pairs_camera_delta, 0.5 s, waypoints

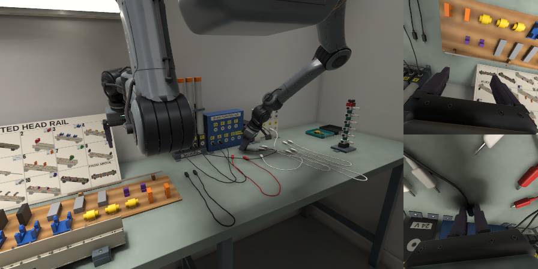R 220 68 1086, -31 80 52, -56 29 -78, 20. L -262 20 714, -5 86 52, -90 18 -39, 94. Base. Camera 428, -5 -95 -31

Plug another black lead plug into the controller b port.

R: position x=+1 y=-7 z=-3 rotation rx=+0.0 ry=+0.5 rz=+0.2 grip=-20 | base forward=+0 left=+0 turn_left=+0.0
